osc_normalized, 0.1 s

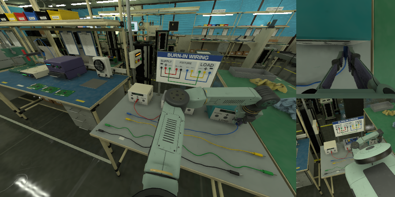R 717 -457 58, 30 -21 -93, -19 -97 16, 12. Base. Camera 242 13 518, 80 12 -58, 15 -99 0

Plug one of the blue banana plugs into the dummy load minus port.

[0.014, -0.004, 0.000, 0.000, 0.000, 0.000, 1.00, 0.000, 0.000, 0.000]
